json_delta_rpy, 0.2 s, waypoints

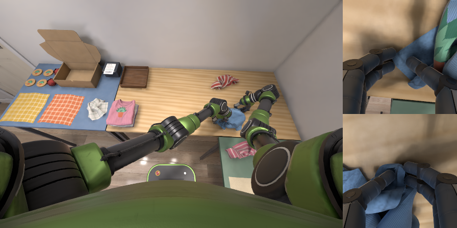R 556 -502 18, 0 0 -100, -18 -98 0, 12, tips 0 -16 145, 12 14 147, -12 14 147. L 462 -328 17, 0 0 -100, 0 -100 0, 15, tips 0 18 145, 12 -14 146, -12 -14 146. Base. Head 0 63. Camera 97 -3 852, 45 0 -89, 0 -100 0

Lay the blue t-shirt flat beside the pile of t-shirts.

{"right": {"position": {"x": 1.1, "y": 2.0, "z": -2.3}, "rotation": {"roll": -0.1, "pitch": 0.0, "yaw": 0.0}, "grip": 0.04, "thumb": {"thumb_x": 0.0, "thumb_y": 4.0, "thumb_z": 0.0}, "index": {"index_x": 0.0, "index_y": -5.0, "index_z": 0.0}, "middle": {"middle_x": 0.0, "middle_y": -5.0, "middle_z": 0.0}}, "left": {"position": {"x": -0.6, "y": -0.6, "z": -2.3}, "rotation": {"roll": 0.3, "pitch": 0.0, "yaw": 0.0}, "grip": 0.06, "thumb": {"thumb_x": 0.0, "thumb_y": -3.0, "thumb_z": 1.0}, "index": {"index_x": 0.0, "index_y": 5.0, "index_z": 0.0}, "middle": {"middle_x": 0.0, "middle_y": 5.0, "middle_z": 0.0}}, "base": {"forward": -0.1, "left": 0.2, "turn_left": 0.0}}
